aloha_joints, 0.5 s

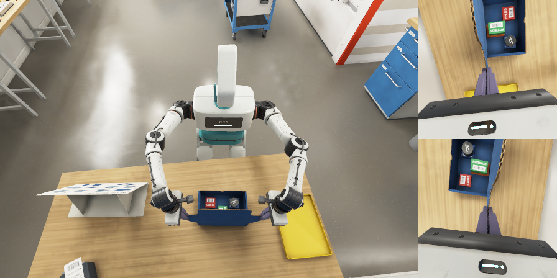R joints 111 18 -101 40 117 -96 -67, 620 -176 992, 3 21 -98, 100 0 4, 2. L joints 103 20 -78 45 97 -102 -59, 615 173 992, 5 -21 -98, -100 -6 -4, 2. Torso joints 250. Base. Camera 823 -41 1960, -54 -3 -84, -3 100 -2
[1.789, 0.353, -1.357, 0.787, 1.685, -1.784, -1.023, 0.01, 1.933, 0.318, -1.771, 0.698, 2.038, -1.668, -1.174, 0.02, 0.250, 0.000, 0.000, 0.000]

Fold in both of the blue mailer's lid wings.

[1.780, 0.413, -1.347, 0.935, 1.684, -1.774, -0.709, 0.00, 1.967, 0.396, -1.791, 0.882, 2.041, -1.610, -0.853, 0.00, 0.250, 0.000, 0.000, 0.000]
